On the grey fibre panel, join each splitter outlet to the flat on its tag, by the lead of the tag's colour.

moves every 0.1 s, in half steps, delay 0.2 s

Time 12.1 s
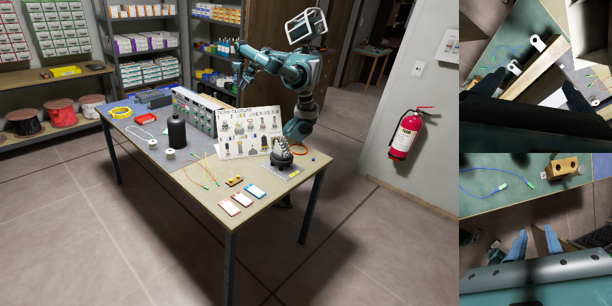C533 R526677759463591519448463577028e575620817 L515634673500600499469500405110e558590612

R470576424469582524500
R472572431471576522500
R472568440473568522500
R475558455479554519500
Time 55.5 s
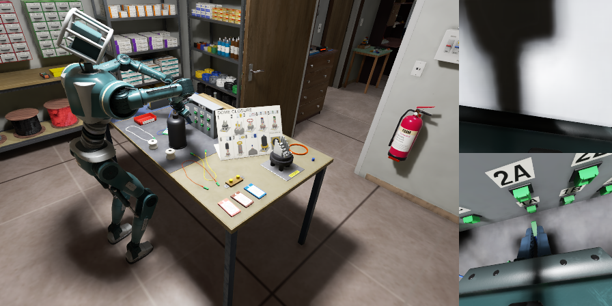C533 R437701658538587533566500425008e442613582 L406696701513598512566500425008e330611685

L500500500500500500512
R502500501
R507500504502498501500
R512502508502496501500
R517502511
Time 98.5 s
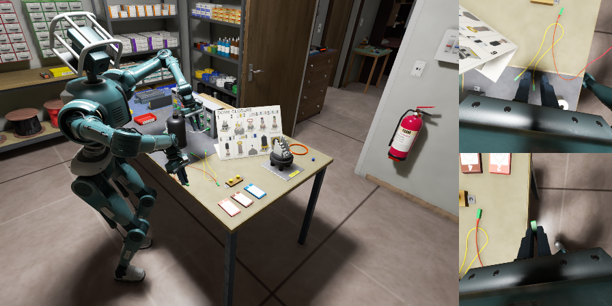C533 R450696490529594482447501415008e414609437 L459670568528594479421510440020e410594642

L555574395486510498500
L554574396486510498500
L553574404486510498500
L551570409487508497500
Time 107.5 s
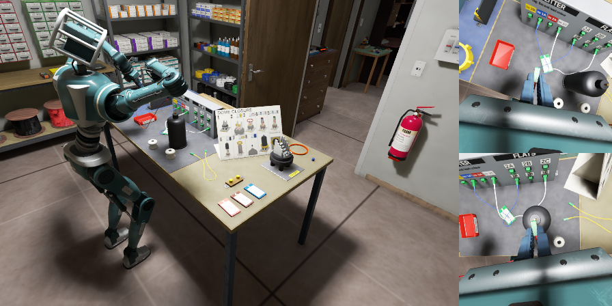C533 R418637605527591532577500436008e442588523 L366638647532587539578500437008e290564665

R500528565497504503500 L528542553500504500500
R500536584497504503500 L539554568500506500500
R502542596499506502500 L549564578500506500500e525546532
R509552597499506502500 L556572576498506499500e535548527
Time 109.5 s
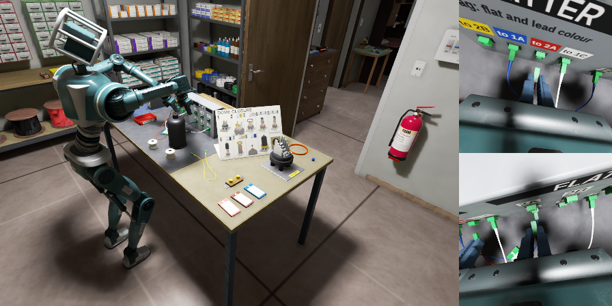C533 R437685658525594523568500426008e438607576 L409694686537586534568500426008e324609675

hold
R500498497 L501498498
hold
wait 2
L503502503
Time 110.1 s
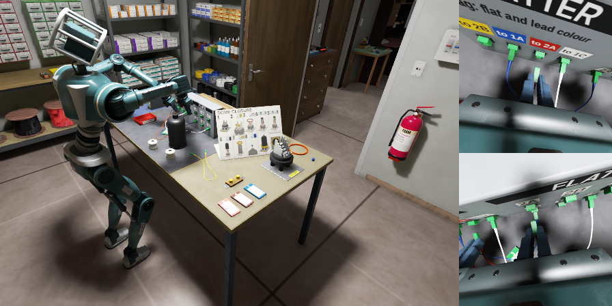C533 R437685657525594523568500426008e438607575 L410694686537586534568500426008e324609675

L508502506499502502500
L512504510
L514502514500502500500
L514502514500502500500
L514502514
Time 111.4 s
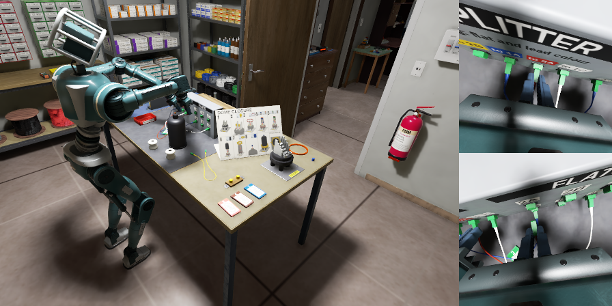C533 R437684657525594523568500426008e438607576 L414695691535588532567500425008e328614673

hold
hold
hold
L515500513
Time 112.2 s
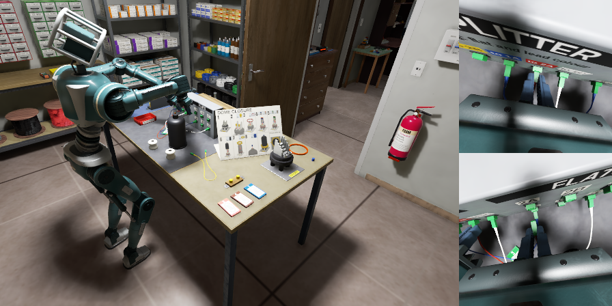C533 R437684657525594523568500426008e438607575 L415695691535588532566501425008e328614673

hold
hold
L500498500500500500500
hold
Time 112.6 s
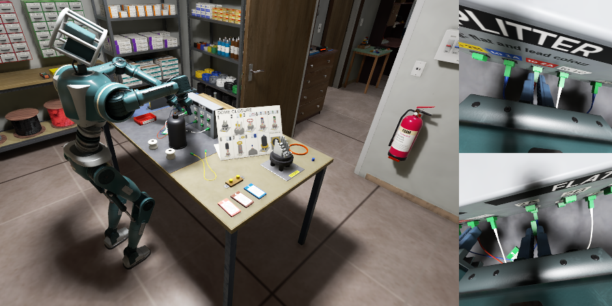C533 R438685657525594523568500426008e438607575 L415695691538587533566500425008e327613674

hold
hold
L500500500
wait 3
L500500500500500500512
R504502501
R507502504
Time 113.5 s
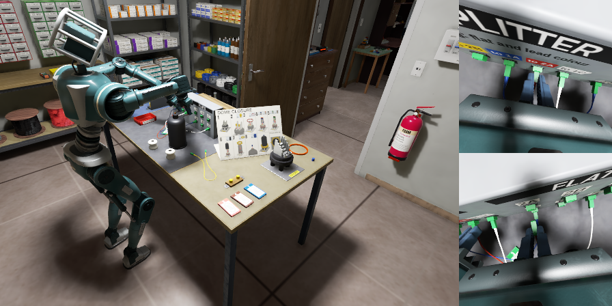C533 R437685657525594523568500426008e438607575 L415695691537587533566500425008e327613673

R511504509498502499500
R512504513
R514504514
R515502513
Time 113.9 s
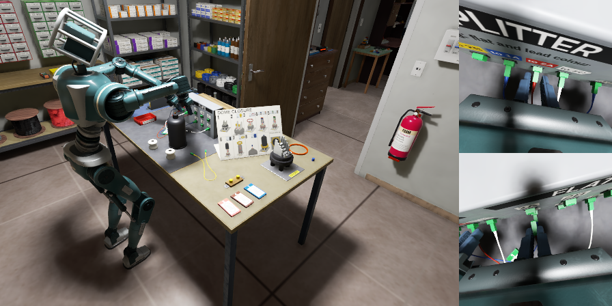C533 R439685659525594522567499426008e438608576 L415695691537587533566500425020e327613673

R514500512
R514500512501500498500
R517498514
R520498517
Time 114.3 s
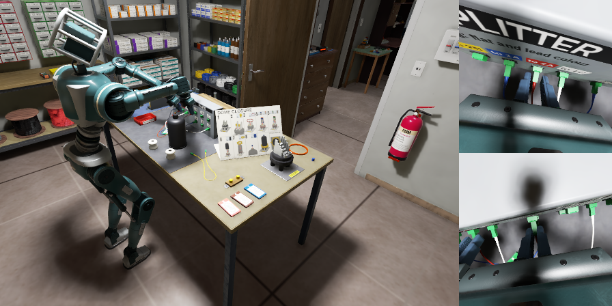C533 R441686661525594522567499426008e437609578 L415695691538587533566500425020e327613673

R523498519
R526498522505500497500
R527500523
R527500523
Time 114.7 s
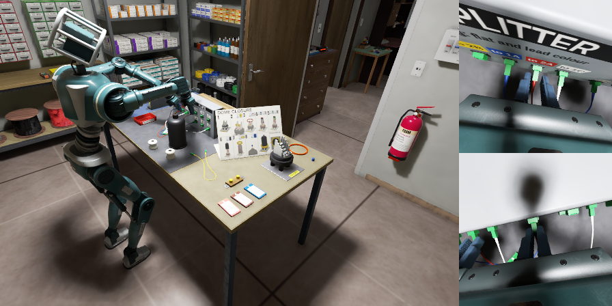C533 R442686661524595520567499426008e436610579 L415694691538586533566500425020e327613673

hold
hold
hold
hold
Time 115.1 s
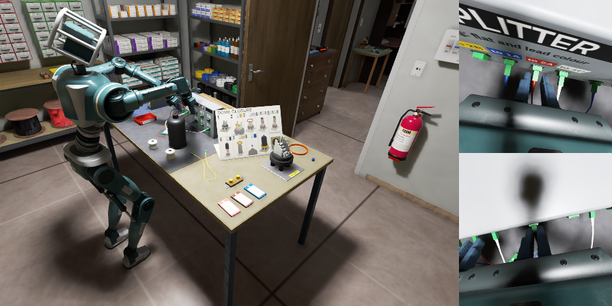C533 R443686662524595520567499426008e436611580 L415694691538586533566500425020e327613673

hold
L502506504
L503508505
hold
L505506504
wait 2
R515500513
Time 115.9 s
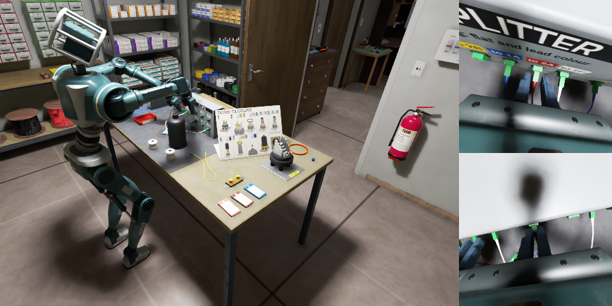C533 R443686662524595520567499426008e436611580 L415695691538586533566500425020e327614673

R509500508
R502500501
R497500497
R495500496
hold
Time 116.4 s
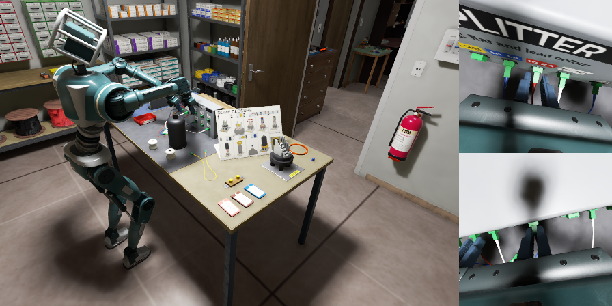C533 R443686662525594522567499426008e437610579 L415695692538587533566500425020e327614673

hold
R498498499500500500500
hold
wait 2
R500500500
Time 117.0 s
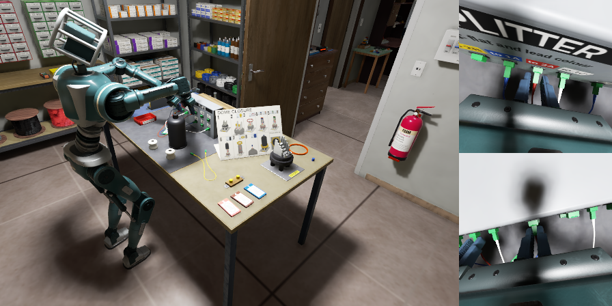C533 R443686662526594523567500426008e437610578 L415695692537587533566500425020e327614673

hold
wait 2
R500500500500500500512
hold
hold
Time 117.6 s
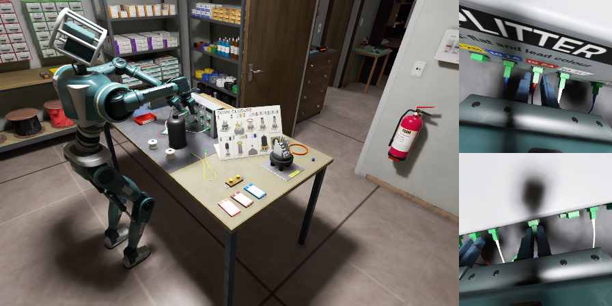C533 R443686662526594523567500426008e437610578 L415695692537587533566500425020e327614673

hold
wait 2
R495490493 L495494496
R489480485499498502500 L489484491
R485462474496490499500 L476470488497498500500
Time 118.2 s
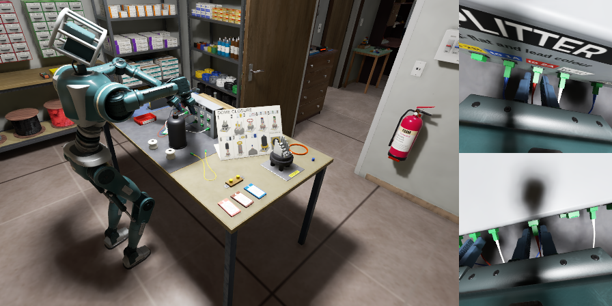C533 R443686662526594523567500426020e437610578 L415695692537587533566500425020e327614673

R483450459494480495500 L462458489496494499500
R482434438492464491500 L442444488493488499500
R483424418488448490500 L425434486491484498500
R486420402483432486500 L405428488488478498500
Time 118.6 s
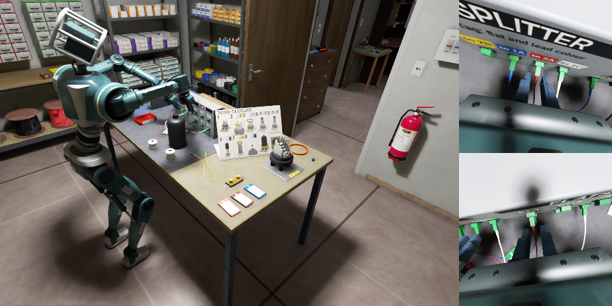C533 R440679657526594523572497431020e439605574 L411690690537587532568499426020e323609676

R487420392480420483500e518454389 L393428490487474500500e404438520
R488420385480416480500e513462380 L383426492484470500500e393442514
R489420383480414480500e506474376 L380426493484468500500e386450508
R491420384480414480500 L379428491486468498500e381462501
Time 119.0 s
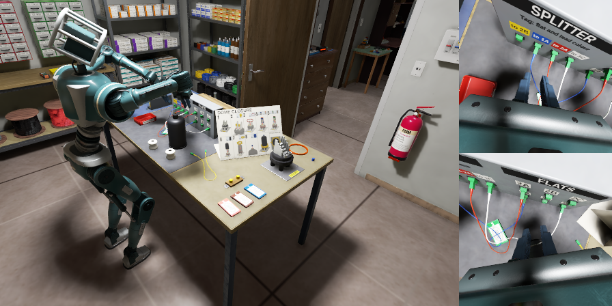C533 R437663638525594524594483470020e444595554 L393676687534589531578492437020e306596681

R490422389480416480500 L380428493486468498500e377470493
R491432400483426483500 L379428494486468498500e375480486
R493444415485438487500 L380428493484468500500e376490479
R497458439488454490500 L383432492486468501500
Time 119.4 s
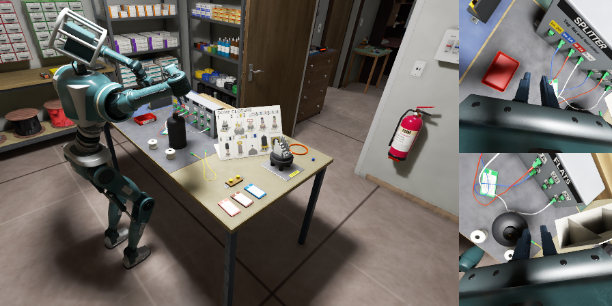C533 R434646614523594526590470530020e444592528 L368660686529591529589485457020e281588681

R497474461492470494500 L389434495489470501500
R499488483495486496500 L405444495490474499500
R500496494 L424454496492478501500
L446468499493484502500
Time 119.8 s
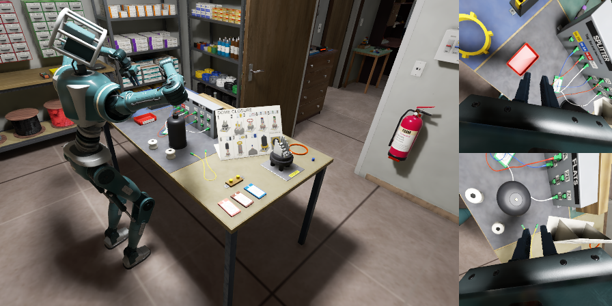C533 R433637601521594526572467561020e442595515 L344646684524593527596481479020e256588676

L466480500496490502500
L483490499
hold
hold
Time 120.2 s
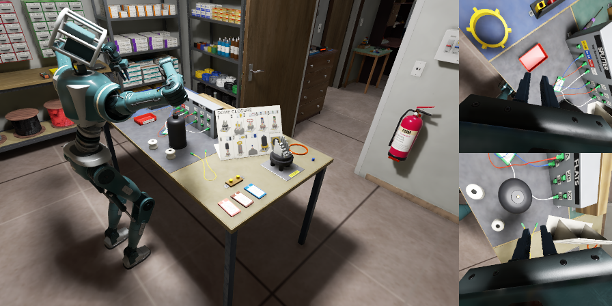C533 R433637600521594525571467563020e442595514 L332638683522594525598480492020e245592672

hold
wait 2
L498498499
L498496499
hold
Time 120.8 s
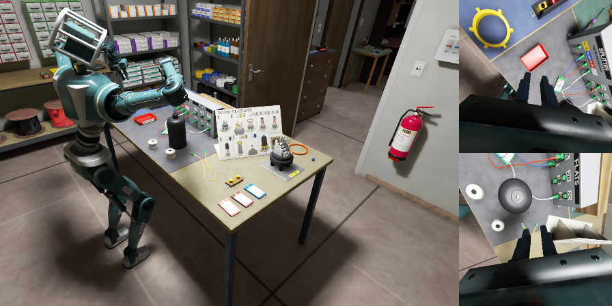C533 R433637600522594525571467563020e442595514 L331638683521595525598480492020e245592672

hold
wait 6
B499497496
B497492489
B495486480
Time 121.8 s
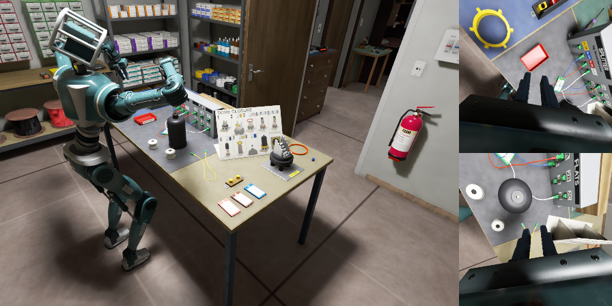C533 R433637600522594525571467563020e442595514 L331637683521594525598480492020e245592672

B493480472
B491475466
B489471461
B488468456
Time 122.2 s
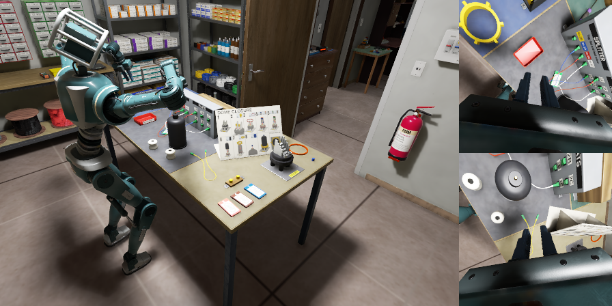C533 R438637587523594524574467558020e442595504 L342637676523595524597480486020e253592671

B487466451
B486464449
B486463448
B486463447
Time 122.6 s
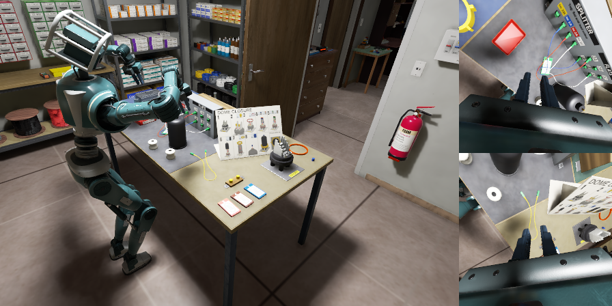C533 R447637558526594521581467548020e440595477 L364637660525595520594480474020e274592666

B486464448
B486465451
B488468455
B489471459
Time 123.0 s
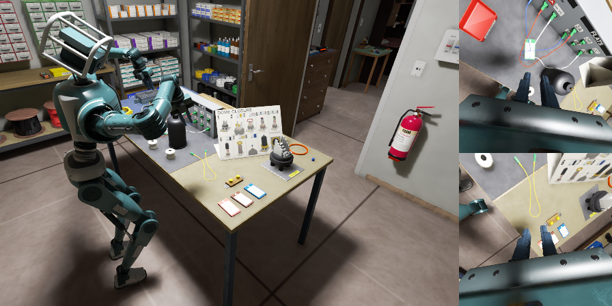C533 R453637525529594517588467535020e434595445 L385637637528595517589481460020e297592658

B491475465
B493480472
B495485479
B496491486
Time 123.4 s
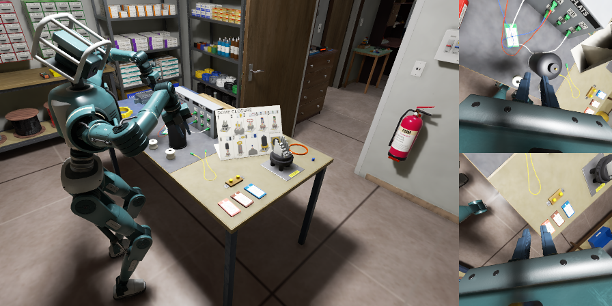C533 R454637499530594513591467525020e425595420 L399637618530595513584481450020e315592648

hold
L499500502
hold
hold
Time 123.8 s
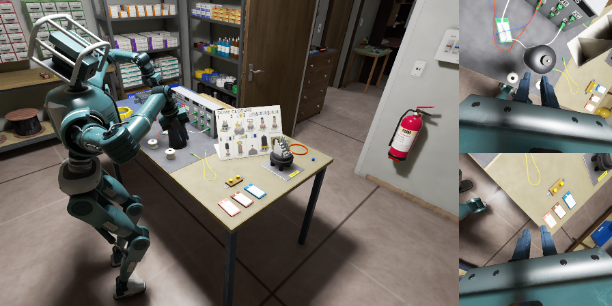C533 R453637491531594512592467522020e421595412 L402637613530594512582480447020e321592644

hold
hold
hold
L508510497499494502500
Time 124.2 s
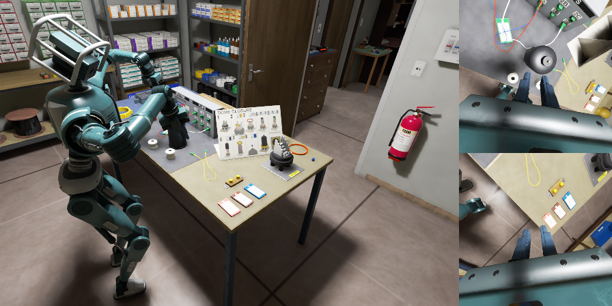C533 R453637492531594512592467522020e421595412 L402637613530594512583480447020e321592644

L518520489497488503500
L534534479495480506500
L549546471492470509500
L569552459492458512500
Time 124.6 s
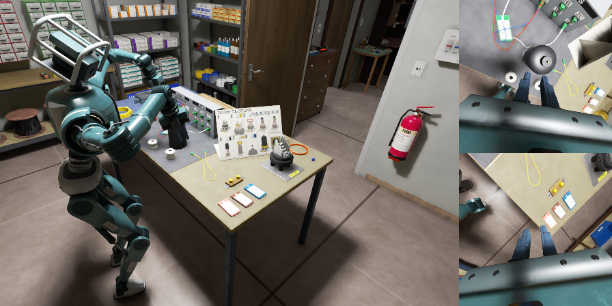C533 R453637492531594512592467522020e421595412 L405640612528595513586481452020e324590644

L585550446492448512500
L599540437494444513500e651468431
L604534434494442513500e648482416
L600538438497440513500
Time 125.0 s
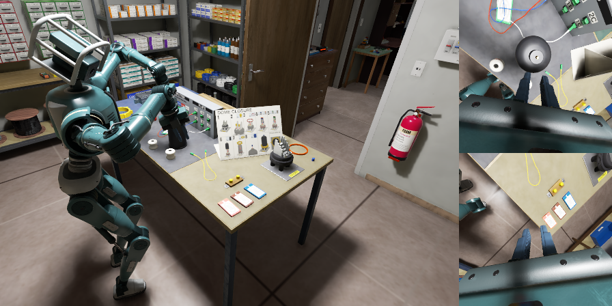C533 R453637492531594512592467522020e421595412 L420650602516598515598487482020e346583638

L589550445500440513500
L574572456502440513500
L560594464505440512500
L547614472507440511500
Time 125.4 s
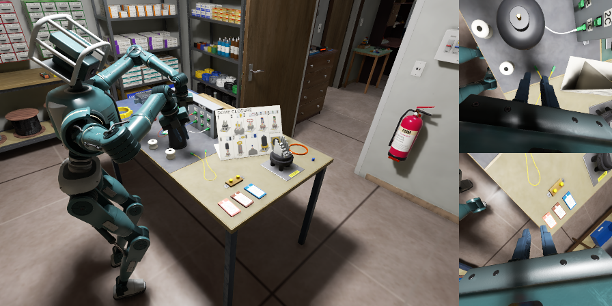C533 R453637492531594512592467522020e421595412 L439659590499599517597497525020e375583620

L539626478509442511500
L533626483509446511500
L527618486511452509500
L518600491510462506500
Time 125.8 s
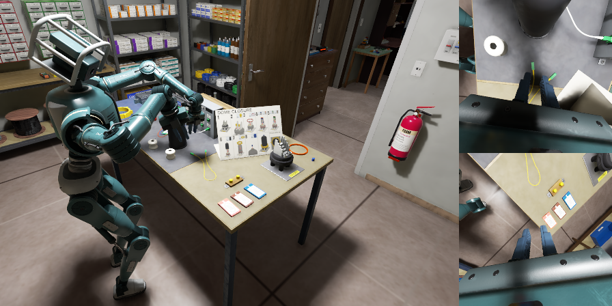C533 R453637492531594512592467522020e421595412 L449683584483597519578502562020e393599604

L512578495509472505500
L507550501506484502500
L503530503504492501500e502538486
L500514503
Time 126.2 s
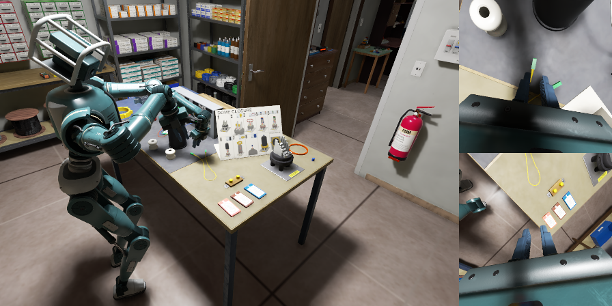C533 R453637492531594512592467522020e421595412 L453702582473594519560501580020e401619591

hold
hold
hold
L496508502
L492518503
